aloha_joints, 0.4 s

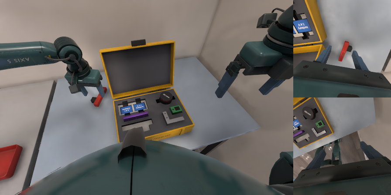R joints 114 72 -88 133 -68 103 -117, 301 -268 273, 0 -1 -100, 0 -100 1, 110. L joints 97 44 -107 102 -91 73 -132, 477 191 106, 8 -2 -100, 18 98 -1, 66. Torso joints 435. Base. Head -5 50. Camera 105 -6 507, 63 -5 -77, -8 -100 0
[1.688, 0.766, -1.872, 1.781, -1.589, 1.281, -2.309, 0.60, 1.994, 1.262, -1.540, 2.318, -1.179, 1.802, -2.039, 1.00, 0.435, 0.000, 0.000, 0.000, -0.080, 0.881]

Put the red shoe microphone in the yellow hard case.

[1.583, 0.690, -1.881, 1.509, -1.538, 1.268, -2.576, 0.60, 1.994, 1.262, -1.540, 2.318, -1.179, 1.802, -2.039, 1.00, 0.435, 0.000, 0.000, 0.000, -0.080, 0.881]
